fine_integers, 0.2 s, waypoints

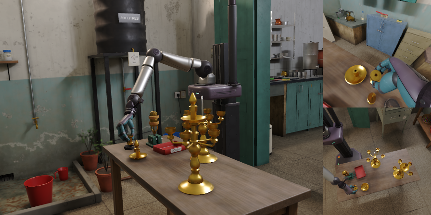R 657 271 84, -15 43 -89, 94 33 0, 13, tips 15 32 124, 24 61 125, 6 59 125, -10 42 56, -22 41 51. Base. Camera 990 1696 462, -34 -93 -15, -94 35 -5
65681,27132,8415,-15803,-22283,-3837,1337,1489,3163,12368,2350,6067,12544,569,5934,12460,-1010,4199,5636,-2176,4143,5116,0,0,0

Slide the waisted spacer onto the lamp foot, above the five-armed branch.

61992,31130,13219,-17074,-21478,-4123,13,1680,4355,12073,2258,5453,12366,568,5486,12261,-1015,4259,5573,-2138,4144,5102,-2,2,0
